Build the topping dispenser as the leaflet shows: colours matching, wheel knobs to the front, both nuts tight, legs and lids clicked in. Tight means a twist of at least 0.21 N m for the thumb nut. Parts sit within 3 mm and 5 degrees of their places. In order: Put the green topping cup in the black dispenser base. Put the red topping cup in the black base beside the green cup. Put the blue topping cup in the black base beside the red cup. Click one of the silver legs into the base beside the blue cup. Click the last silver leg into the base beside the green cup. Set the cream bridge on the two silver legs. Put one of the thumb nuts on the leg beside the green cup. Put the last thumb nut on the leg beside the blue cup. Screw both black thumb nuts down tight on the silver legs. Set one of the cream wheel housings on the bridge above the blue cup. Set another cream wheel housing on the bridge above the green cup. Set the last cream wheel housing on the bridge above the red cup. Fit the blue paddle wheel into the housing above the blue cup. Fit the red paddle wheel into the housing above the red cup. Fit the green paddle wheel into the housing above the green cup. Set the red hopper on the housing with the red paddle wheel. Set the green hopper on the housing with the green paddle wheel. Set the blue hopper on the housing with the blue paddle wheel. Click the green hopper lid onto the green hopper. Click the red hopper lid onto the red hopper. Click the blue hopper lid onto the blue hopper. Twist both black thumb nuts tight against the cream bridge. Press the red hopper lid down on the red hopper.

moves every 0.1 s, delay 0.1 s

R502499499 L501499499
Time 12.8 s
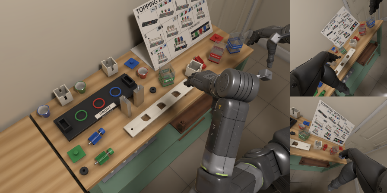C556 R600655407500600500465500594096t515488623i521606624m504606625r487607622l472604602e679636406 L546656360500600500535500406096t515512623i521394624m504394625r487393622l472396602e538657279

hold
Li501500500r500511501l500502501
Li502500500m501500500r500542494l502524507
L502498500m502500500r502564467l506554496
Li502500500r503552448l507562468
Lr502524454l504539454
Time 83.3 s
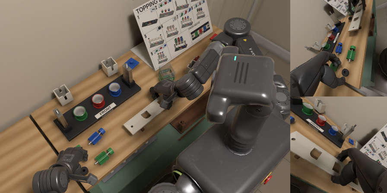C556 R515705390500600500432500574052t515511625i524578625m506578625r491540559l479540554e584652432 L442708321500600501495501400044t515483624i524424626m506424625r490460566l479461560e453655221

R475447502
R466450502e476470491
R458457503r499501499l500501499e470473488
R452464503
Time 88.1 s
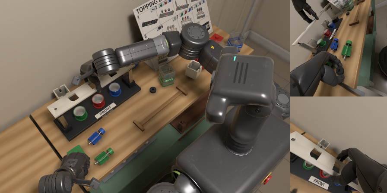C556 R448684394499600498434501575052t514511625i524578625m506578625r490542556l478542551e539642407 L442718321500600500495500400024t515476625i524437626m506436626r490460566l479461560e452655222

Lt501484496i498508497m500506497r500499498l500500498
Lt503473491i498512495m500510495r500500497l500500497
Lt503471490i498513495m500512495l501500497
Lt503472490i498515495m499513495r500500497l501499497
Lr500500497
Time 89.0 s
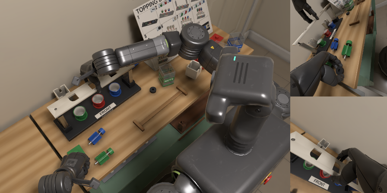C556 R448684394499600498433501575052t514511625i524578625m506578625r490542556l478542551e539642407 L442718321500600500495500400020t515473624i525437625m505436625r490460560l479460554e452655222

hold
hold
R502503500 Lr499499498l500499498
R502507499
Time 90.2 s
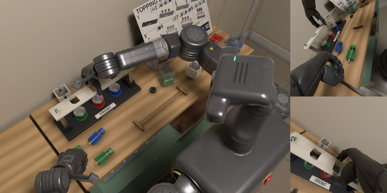C556 R448688393499600498434501575058t514508624i523580625m506581626r490542556l478542551e539644408 L442707321500600500503500400020t515473624i525438625m505437625r490457556l478459551e453654221

R503490498t502521498i499490499m500489498r500499507l501497507 L495474512500480500500
R503480499t503534494i499483498m500483496r500500503l500499503 L494475514500479501500
R504473500500496501500t503536491i498480496m500480494r500500497l500500498 L493476516500478501500
R506474500500491501500t503536491i498480496m499480494e508487505 L493477517500478500500
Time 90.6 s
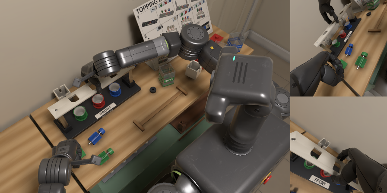C556 R449683393499600498433500574052t515512625i524579625m507580625r490541561l479540556e539642408 L439698326500600500530500404020t515473624i525438625m505437625r490457556l478459551e449654225

R509479502500484500500i498480496m499480494r500500497l501501498e514491511 L492477519500478500500
R511484504500480500500r500500497l501501498e516496514 L490477521500479500500
R513487505500479500500l500501498e519499516 L489478522500479500500
R514490504500478500500t502534492i499481497m500482495r499501498l500500498 L489480523500479500500e480493535
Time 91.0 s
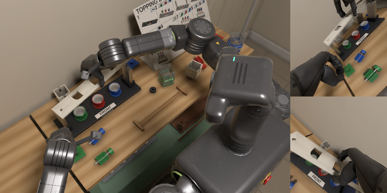C556 R452677394499600498417500557052t515512625i523579625m506579625r491540558l479541553e546640413 L435690334501600500555500416020t515473624i525438625m505437625r490457556l478459551e442654236

R516491504500478500500t502532493i499483497m500483496l500501498 L489481523499478500500e480492537
R518494505500478500500t501530494i499484498m500484496 L488482523499478501500e482491539
R520496506500478500500t501528494i499485497m499485496r500501499l500501499 L488483524500478501500e484492541
R521496506500478500500t501526495i499486498 L488483525500479501500
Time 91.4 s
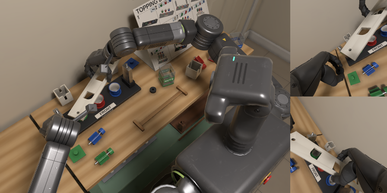C556 R458674396500600498405500530052t515512625i524579625m507579625r490542557l479542551e554642419 L430683343501600500576499436020t515473624i525438625m505437625r490457556l478459551e435651251

R522498506500479500500m499486497r500501499 L489485524500479500500
R523500506500479500500r500501499 L488486523500479500500
R524501507500478500500t502528495i499486498m500485497 L488487523500479500500
R525503508500478500500t502529495i499485498m500485496 L489488522500479501500
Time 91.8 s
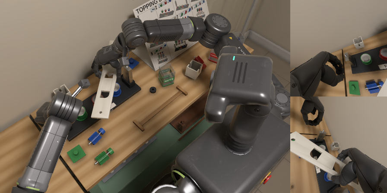C556 R466675399500600499400500503052t515512624i524579625m506579626r490543556l478542551e562646425 L425678352501600500591499459020t515473624i525438625m505437625r490457556l478459551e431648266

R526504508500478500500t502530494m500484496 L490490521500478501500
R526506508500478500500t502529494 L491491520500478501500
R526506507500478500500m499485496 L492493518500479500500e501489533
R526508507500478500500 L493494516500479500500e504480531
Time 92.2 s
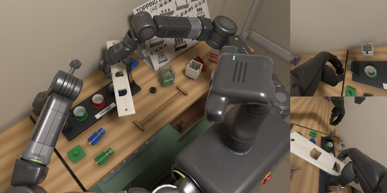C556 R475677402501600499403500474052t514512624i524579626m507579626r490543556l478542551e570652428 L421675360501600500599499486020t515473624i525438625m505437625r490457556l478459551e430645280

R526508508500478500500 L494496514500479500500e506475528
R527510508500478500500 L495497512500479501500e507476526
R526511508500478500500 L496499509500481501500e508480522
R526512508500478500500 L497501506500484501500t502473490i497516494m501512495e507483518
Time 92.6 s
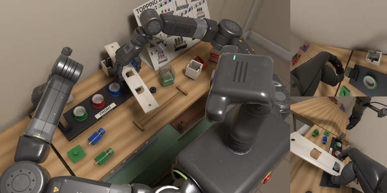C556 R484681405500600499413500451052t514512624i524579626m506579626r490543556l478542551e575656430 L418674364501600500599499510020t515473624i525438625m505437625r490457556l478459551e432638288

R524514507500478500500t502528495 L498507503500490500500e505488511
R524514507500478500500 L500512502500495500500e503493506
R523514506500478500500 L501510500e501497501
R522515506500479500500 Le501497501
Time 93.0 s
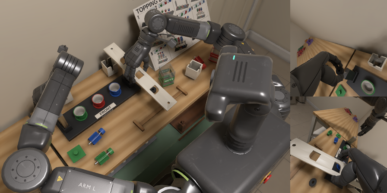C556 R492686408500600499431500428052t514511624i524578626m506579625r490543556l478542551e580661431 L417678366500600500597500523021t514473624i525438625m507436625r490457556l478459551e434633292

R520516506500479499500 L501500499
R520517506500478499500t503529494
R518517505500478500500
R516518504500478500500
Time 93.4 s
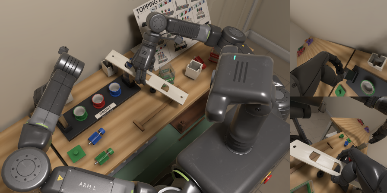C556 R500693410500600499454500411052t515511624i524578626m506578625r490543556l478542551e581665431 L417679366500600500597500523021t514473624i525438625m507436625r490457556l478459551e434632292

R514519503500478500500t503531494 Lt504473491
R515520501500478499500e494506498
R513519501500479499500t505522496i499484498m500493499
R512520499501481498500t505517498i500487499m500499501 Lt505472490
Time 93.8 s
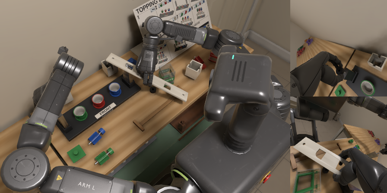C556 R504699412499600499482499402039t512518624i522577625m505565622r490542554l478542551e580668430 L417679366500600500597500523021t514473624i525438625m507436625r490457556l478459551e434632292

R511524498501486498500t503513498i501489499m501501501
R510528498501492497500t502510499i502491499m501503501
R508527500t501508499i502491499m501504501
Rt501506499i501493499r499501504l500500501
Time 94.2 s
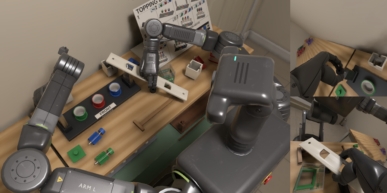C556 R506702411495600499494498400041t514517624i522577625m506567624r491541552l478542551e580670430 L418678365500600501597500523021t515473624i525438625m507436625r490457556l478459551e434632292

Rt501505500m500503501r499501505l501499502
Rt501504500i501494500m500502501r499500507l501499503
Rt501503500l501499503
Rm500501500r500501508l501499503
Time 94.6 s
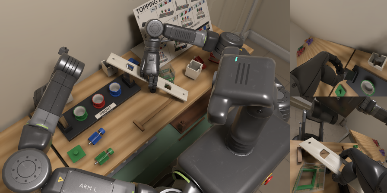C556 R506702412494600498494498400043t515517624i522579626m506570625r490539554l478541553e580670430 L418679365500600500597500523021t515473624i525438625m507436625r490457556l478459551e434632293

Rt500502500m500501500r500502508l501499503
Ri501493499r500502508
Rr499502508l500500502
hold
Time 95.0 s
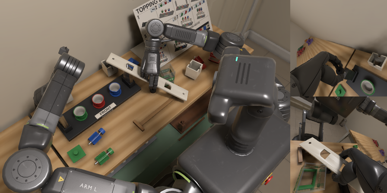C556 R506702412494600498494498400044t515516624i522579626m507571625r491538556l479540556e580670430 L418678365500600500597500522021t515473624i525438625m507436625r490457556l478459551e434632293

Rm500501500r499502507
Rt501502500r499503507l501500501 L498500502
L497501502
hold
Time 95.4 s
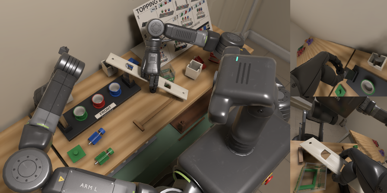C556 R507702412493600498494497400044t514516624i522578625m507572625r490538558l479540557e581670430 L418678365500600500597500523021t515473624i525438625m507436625r490457556l478459551e434633293

hold
hold
R500513501
R500504502503503491500 Lt505472490
R499492506503508491500
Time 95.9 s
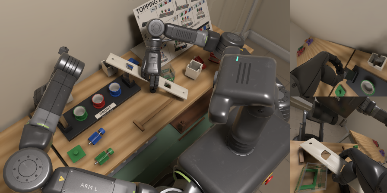C556 R507702412495600498494498400045t515516624i522579625m507572625r490538559l479540558e580670430 L417679366500600500597500523021t515473624i525438625m507436625r490457556l478459551e434633293

R498481510502514492500 L499499501
R497473516501518494500t500504500i501492500m500499500e500479503
R497472520501520496500t499504500i500495500e503480503
R499480524501521497500
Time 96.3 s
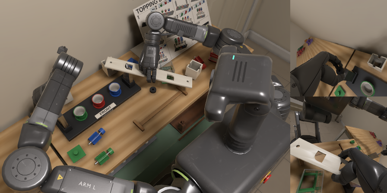C556 R506694418502600499473500404043t515516625i524575626m507571625r490541563l479540558e581664431 L416679366500600500597500523021t517473624i525438625m507437625r490457556l478459551e434633292

R498490527501521497500t500503500i499498500
R498502529500521498500t502503500
R497511530500521498500m499498500
R498522529500522498500 L501500500
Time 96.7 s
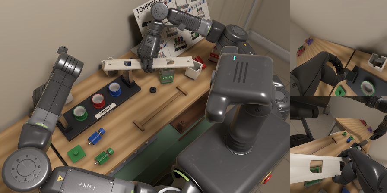C556 R505693426505600499452501412049t510513624i524575626m509578626r490541563l479540558e583663431 L417679366500600500597500523021t517473624i525438625m507437625r490457556l478459551e434632292

R498531527500522498500t509509500m496491499
R498539524500523498500t517519499i498495499m495480496
R500549523500523497500t514531496i497484497m493476495r500500498l500500498e514518499
R499502505499500500500t518542491i496478495m491469493r500500497 L499501505
